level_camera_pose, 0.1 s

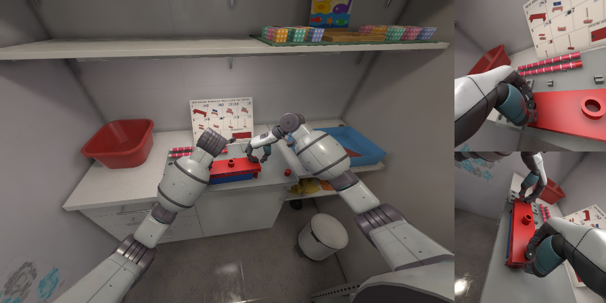R 155 557 556, 0 100 0, -97 1 24, 32, tips 21 32 154, 29 85 155, 6 84 155. L -110 555 514, 0 100 -1, 63 -1 -77, 32, tips 21 -32 153, 29 -85 154, 5 -84 154. Base. Head -8 42. Camera 1551, 0 67 74, 100 0 0
R539639389500600500403501524032t500500500i500500500m500500500 L472639378500600499563499423032t500500500i500500500m500500500 B500500500 E500500

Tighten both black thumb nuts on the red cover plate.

R539639389500600499403501525031i501497500 L472638378500600499563500423032
